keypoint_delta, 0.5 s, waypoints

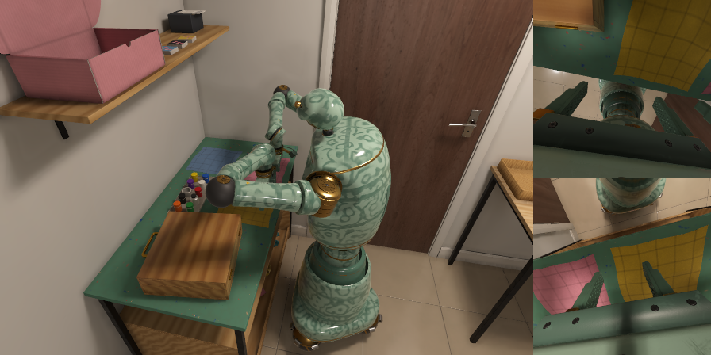R 23 841 1146, 0 100 0, -25 0 -97, 66. L -25 818 952, 1 100 1, 24 -1 97, 110. Base. Camera 1750, -1 60 80, 100 2 0

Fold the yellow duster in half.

R501528500498501490503501513 L501533502494500472508500528 B500500500
